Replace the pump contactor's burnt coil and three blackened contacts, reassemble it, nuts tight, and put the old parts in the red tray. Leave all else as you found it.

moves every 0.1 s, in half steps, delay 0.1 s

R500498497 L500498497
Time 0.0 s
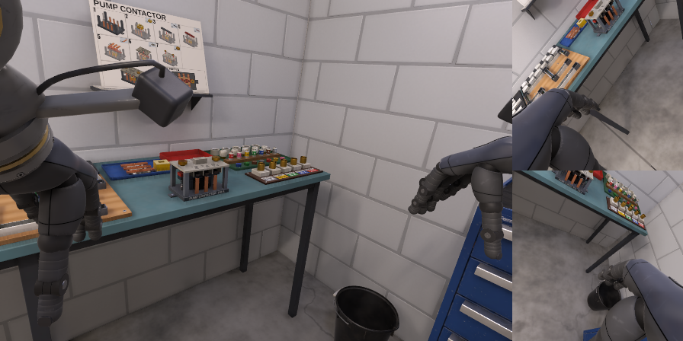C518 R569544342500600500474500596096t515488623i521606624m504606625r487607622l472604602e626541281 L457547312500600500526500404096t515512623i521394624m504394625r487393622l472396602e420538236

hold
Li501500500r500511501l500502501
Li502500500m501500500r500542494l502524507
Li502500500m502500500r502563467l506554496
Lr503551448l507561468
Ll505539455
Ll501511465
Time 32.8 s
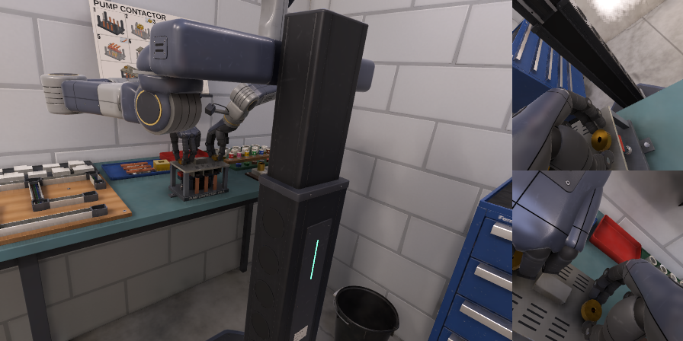C518 R470568492500600500437500577030t515524624i524569625m507570625r490540566l479539559e526504538 L445568471500600500426500567031t515476624i524430625m506431625r490459566l479461559e387521430

R500498497500522500500 L502500499500522500500
R502500499499562498500e419458467 L502500499500564500500e529456552
R500500497500568500500e415436457 L503500500500568500500e533432556
R499498496503538500500 L503500500500536500500
R500502494 L503502500
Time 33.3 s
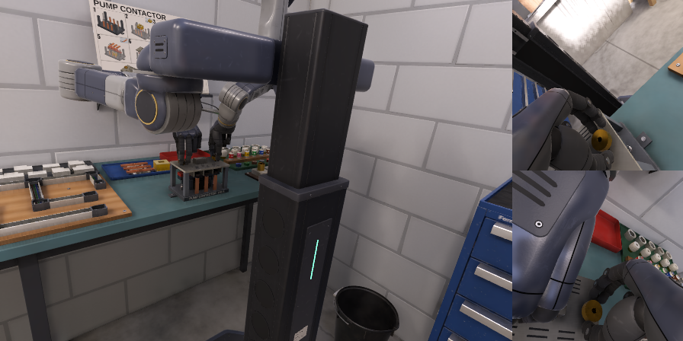C518 R470568492500600500470500595030t515524624i524569625m507570625r490540566l479539559e511496532 L445568472500600500456500590031t515476624i524430625m506430625r490459566l479461559e392512438

R502502499
hold
hold
Rt500504500i500496500m500495500 Lt500495500i500504500m500505500
hold
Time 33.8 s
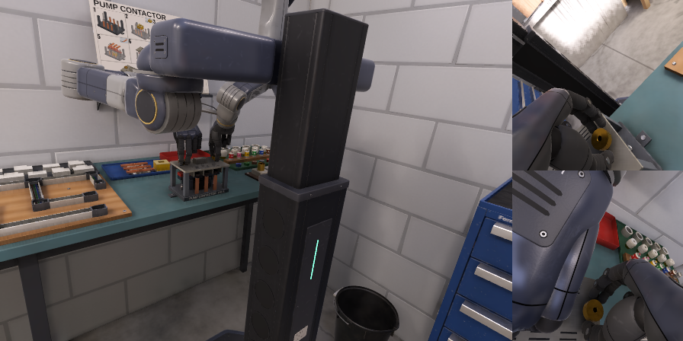C518 R470569492500600500470500595029t515525624i524569625m507569625r490540566l479539559e511497532 L445568472500600500457500590029t515475625i524431625m506431625r490459566l479461559e392513438

Rt500504500i500496500m500495500 Lt500495500i500504500m500505500
Rt500499500i500495500m500495500 Lt500500499i500505500m500500499
Rm500499500 L502500499
Rt500501500i499500500m500498499 Lt500495499i500501500m500503499
Rt501509498i499497499m499495498r500500499l500500499 Lt501487497i499504498m500507498r500500498l500500498
Rt501516496i499494498m499492497r500500497l501500497 Lt501484496i499505498m500508498r500500497l501500497
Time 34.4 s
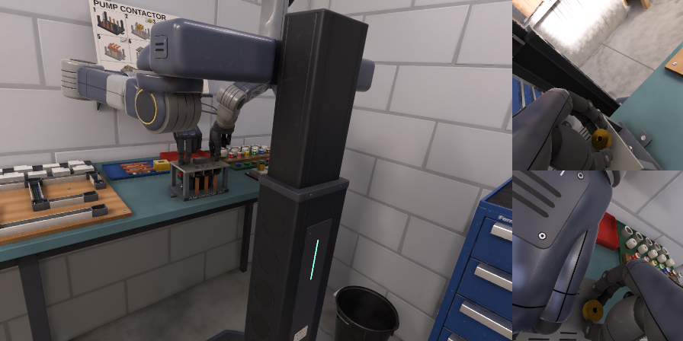C518 R470569492500600500470500595024t515525624i524564626m507565626r490540566l479539559e511497532 L445568472500600500457500590024t515473624i524435626m506434625r490459566l479461559e392513438

Li499506498
Ri499493498r500500497l501501497 Lr500500497l501499497
Rr500500497l501500497 Lt501487497r500500497e499508498
Rl500500498e503498500 Lm500508497l500500498e497534503
Rr500500497l500500498 Lr500500497l500500498e498552504
